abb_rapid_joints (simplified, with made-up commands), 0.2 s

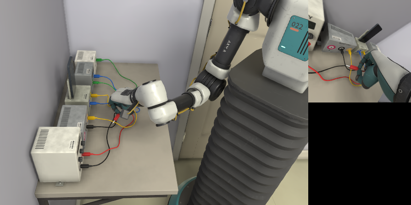R joints 6 6 98 -42 -102 72, 371 -396 104, -10 -18 -98, 9 -98 17, 0, tips 17 37 107, 20 52 108, 6 44 66, -10 42 59, -21 41 54. Torso joints 457. Base. Camera 867 131 786, -60 -46 -65, -66 74 9
MoveAbsJ [6.5,6.3,98.5,-42.4,-102.1,71.6], v10, fine, tool0;
g_MoveTo 0.0;
Set_thumb [16.7,37.1,106.7];
Set_index [19.8,51.9,108.4];
Set_middle [6.5,44.3,66.0];
Set_ring [-9.7,41.9,59.1];
Set_little [-21.4,40.5,53.6];
Set_torso [456.8];
Set_base [0.0,0.0,0.0];

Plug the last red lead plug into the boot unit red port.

MoveAbsJ [11.8,5.4,90.8,-44.9,-110.2,86.2], v200, fine, tool0;
g_MoveTo 0.4;
Set_thumb [18.7,46.1,102.7];
Set_index [20.8,43.9,103.4];
Set_middle [6.5,44.3,65.0];
Set_ring [-10.7,41.9,57.1];
Set_little [-21.4,41.5,52.6];
